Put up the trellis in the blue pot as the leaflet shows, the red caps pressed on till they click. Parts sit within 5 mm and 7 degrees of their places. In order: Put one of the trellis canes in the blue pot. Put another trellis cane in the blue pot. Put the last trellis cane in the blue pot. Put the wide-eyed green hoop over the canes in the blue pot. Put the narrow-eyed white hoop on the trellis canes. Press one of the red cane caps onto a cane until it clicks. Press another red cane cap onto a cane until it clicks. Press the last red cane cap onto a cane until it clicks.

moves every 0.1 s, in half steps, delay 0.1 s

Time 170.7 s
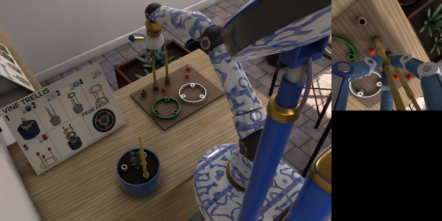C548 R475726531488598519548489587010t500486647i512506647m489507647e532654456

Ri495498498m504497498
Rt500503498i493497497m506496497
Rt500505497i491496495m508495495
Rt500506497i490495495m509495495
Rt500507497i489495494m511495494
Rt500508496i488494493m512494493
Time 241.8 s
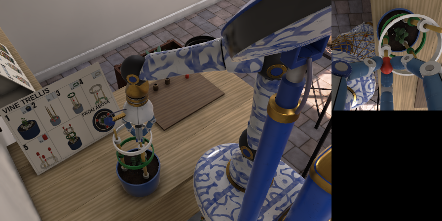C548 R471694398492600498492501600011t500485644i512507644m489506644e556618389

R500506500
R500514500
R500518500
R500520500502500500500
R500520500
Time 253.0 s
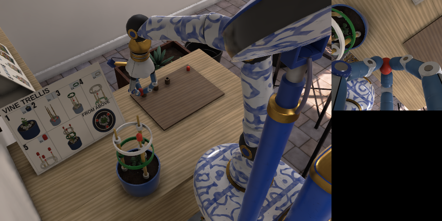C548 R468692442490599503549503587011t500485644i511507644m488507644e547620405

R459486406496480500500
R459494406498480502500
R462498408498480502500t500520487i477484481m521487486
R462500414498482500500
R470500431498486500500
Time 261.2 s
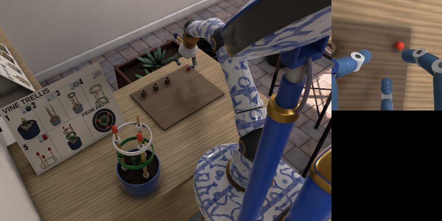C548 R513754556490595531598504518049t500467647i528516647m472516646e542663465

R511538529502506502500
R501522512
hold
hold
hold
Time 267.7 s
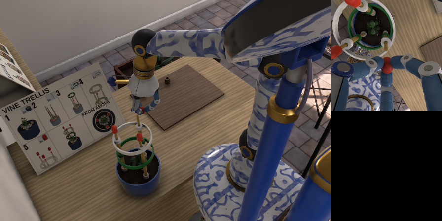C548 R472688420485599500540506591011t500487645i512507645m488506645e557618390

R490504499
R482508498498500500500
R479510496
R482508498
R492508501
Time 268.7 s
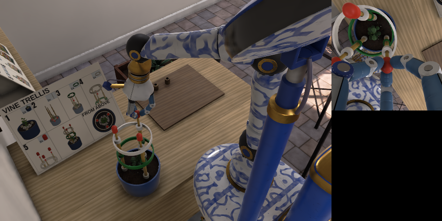C548 R468692419485599499540507591011t500487645i512507645m488506645e554619394

hold
hold
hold
R500508502500498498500
R500516502
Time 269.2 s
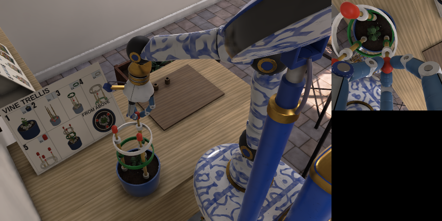C548 R468694419485599499540507591011t500487645i512507645m488506645e554619394

R500520500
R500526500
Rt500522487i472485480m527485480
hold
R498514500
R498506500
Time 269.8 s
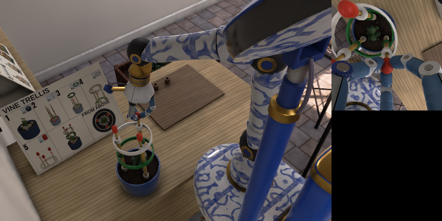C548 R468695419485599499540507592011t500486645i513506644m489506644e553619394

R498498500
R500494500500500498500
R500494500
hold
R500498500
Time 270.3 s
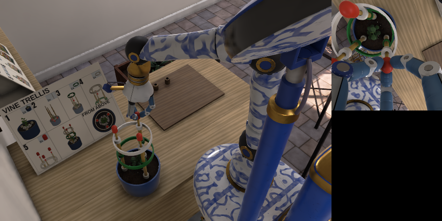C548 R468694419486599499540506592011t500487645i513507645m488506645e553619395

hold
Rt500517490i478487485m521488485
R500504500t500506497i492495496m508496496
R500508500t500499500i500501500m499500500
R500506500t500499500i501501500m499500500
Rt500499500i501501500m499501500
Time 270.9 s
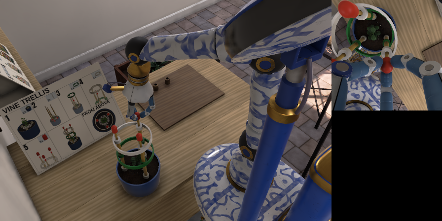C548 R468694419486599499540506592014t500485645i514507646m487507645e553619395

Rt500498500i501501500m499501500
R500498500t500494500i505503500m495503500
R500480500t500487500i512507500m488507500
R502460500t500486501i513508501m487508501
R506450497500500502500t500490501
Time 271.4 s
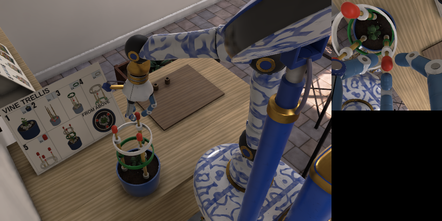C548 R468692419486599499540506592033t500475646i522512646m479511645e553619394

R511444493500500504500
R532438480501500512500t500498500e542500441
R551438468502500518500e566506408
R560438459504500520500
R556442462504500520500m499501500
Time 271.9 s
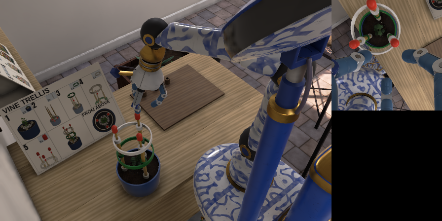C548 R476675414475597501539509592049t500467646i529517647m472516646e563619381

R543456473502500516500
R532468480501500510500
R517484490500500504500
hold
hold
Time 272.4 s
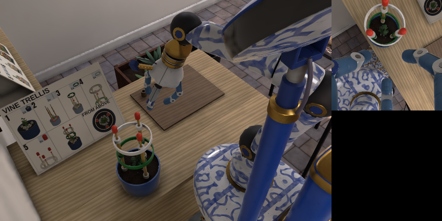C548 R485666408465593503538511592050t500467646i529517647m471517646e576624366

R498500500
hold
hold
hold
hold
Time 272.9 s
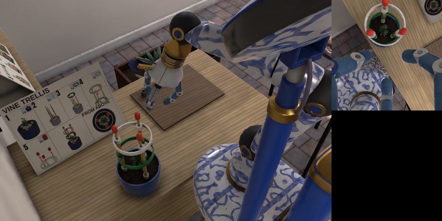C548 R485666408465594503538511592050t500467646i529517647m471517646e576624366

hold
hold
hold
hold
hold
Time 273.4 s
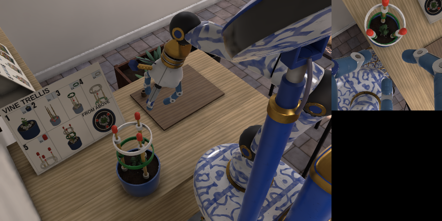C548 R485666408465594503538511592050t500467646i529517647m471517646e576624366

done
